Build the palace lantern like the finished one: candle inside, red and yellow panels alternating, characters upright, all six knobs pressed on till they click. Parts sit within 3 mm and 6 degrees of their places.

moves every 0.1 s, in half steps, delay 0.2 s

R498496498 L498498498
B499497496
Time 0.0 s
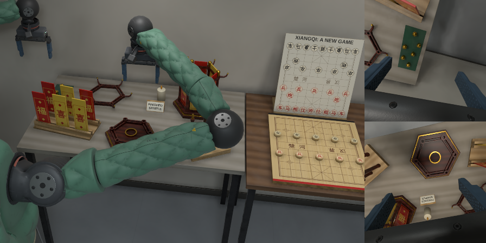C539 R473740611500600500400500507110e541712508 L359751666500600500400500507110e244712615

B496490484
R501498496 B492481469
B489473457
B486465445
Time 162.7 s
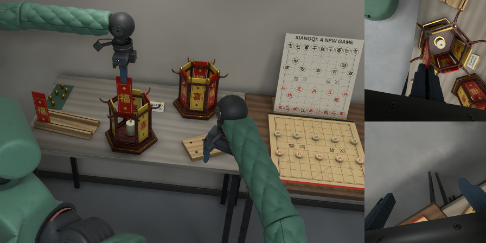C539 R544740497500600500414500551110e571722380 L459729593500600500513500599003e333682608

hold
L496516499
L496538499e511514508
L496562499e512524512
L498580500e513534519
L496592499e514542523
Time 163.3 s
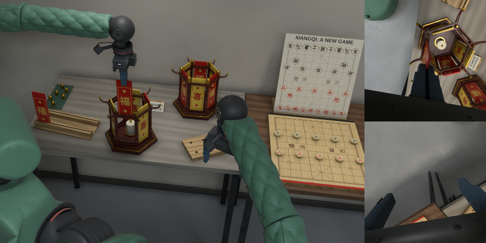C539 R544740497500600500414500551110e571722380 L459733593500600500513500599003e333683609

L496588499e515540521
L496568499500500500500
L498542498
R496496497 L498522498
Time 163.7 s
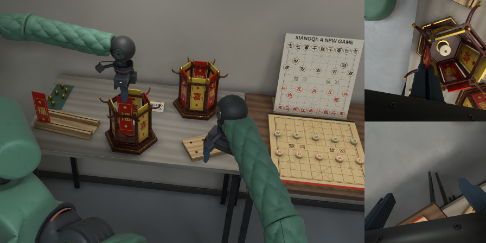C539 R544740497500600500414500551110e571722380 L459753593500600500513500599003e334691613

L496508499
hold
hold
hold
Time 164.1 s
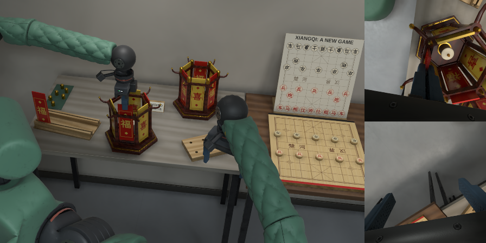C539 R544740497500600500414500551110e571722380 L459760593500600500514500599003e335694614

hold
hold
L500496498
hold
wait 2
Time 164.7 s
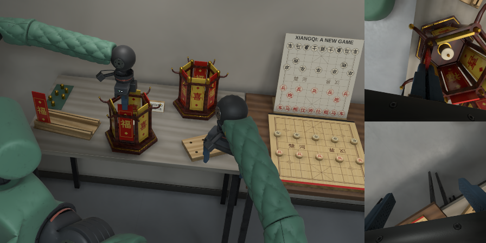C539 R544740497500600500414500551110e571722380 L459760593500600500514500599003e335694614

L496500499
L496502499
L496504501
L496506501
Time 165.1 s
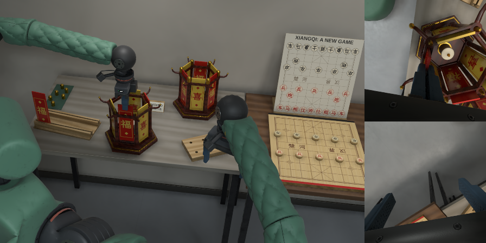C539 R544740497500600500414500551110e571722380 L459760593500600500514500599003e335694614

L496508499
L498508500
L498504500
hold
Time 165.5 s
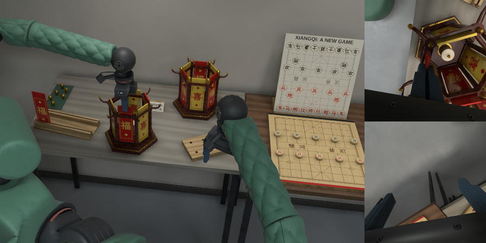C539 R544740497500600500414500551110e571722380 L459762593500600500514500599003e335695615

hold
L496504497
L496510497
L498514500e512504502
L498512500e512504502
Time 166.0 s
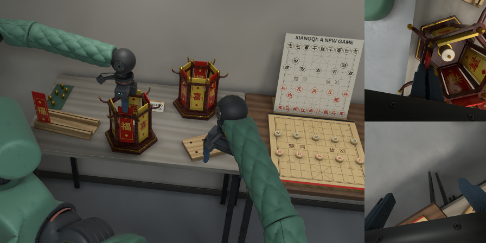C539 R544740497500600500414500551110e571722380 L459763593500600500514500599003e335695615

hold
L496500499
hold
hold
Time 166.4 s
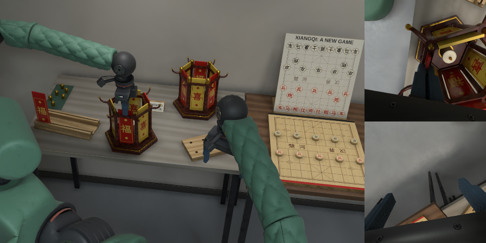C539 R544740497500600500414500551110e571722380 L459766593500600500514500599003e335696615

L498498500500500500519
hold
hold
hold
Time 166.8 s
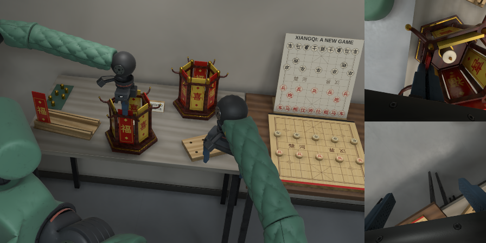C539 R544740497500600500414500551110e571722380 L459766593500600500514500599007e335696615

L496494499
L496480499
L494460499
L475442506500502500500
